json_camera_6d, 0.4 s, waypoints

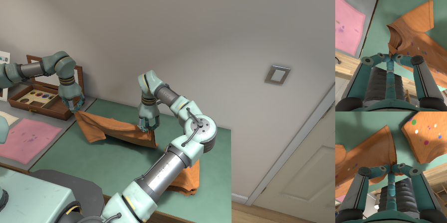R -89 74 867, -9 76 64, 26 64 -72, 4, tips 0 -10 143, 8 4 143, -9 6 143. L -439 -10 917, -9 77 63, 70 -40 59, 0, tips 0 9 143, 6 -6 143, -5 -5 142. Base. Camera 819, 10 -77 -63
{"right": {"position": [-0.089, 0.074, 0.867], "rotation": [0.960, -0.100, 0.260, 0.263, 0.638, -0.724], "gripper": 0.004, "thumb": [0.000, -0.010, 0.143], "index": [0.008, 0.004, 0.143], "middle": [-0.009, 0.006, 0.143]}, "left": {"position": [-0.439, -0.010, 0.917], "rotation": [-0.710, -0.497, 0.500, 0.698, -0.401, 0.593], "gripper": 0.000, "thumb": [0.000, 0.009, 0.143], "index": [0.006, -0.006, 0.143], "middle": [-0.005, -0.005, 0.142]}, "base": [0.000, 0.000, 0.000]}

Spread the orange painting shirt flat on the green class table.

{"right": {"position": [-0.094, 0.054, 0.822], "rotation": [0.960, -0.099, 0.262, 0.263, 0.636, -0.725], "gripper": 0.010, "thumb": [0.000, 0.007, 0.133], "index": [-0.014, -0.008, 0.126], "middle": [0.014, -0.008, 0.126]}, "left": {"position": [-0.444, -0.030, 0.872], "rotation": [-0.710, -0.496, 0.500, 0.698, -0.400, 0.594], "gripper": 0.013, "thumb": [0.000, -0.009, 0.132], "index": [-0.015, 0.009, 0.126], "middle": [0.015, 0.009, 0.125]}, "base": [0.000, 0.000, 0.000]}
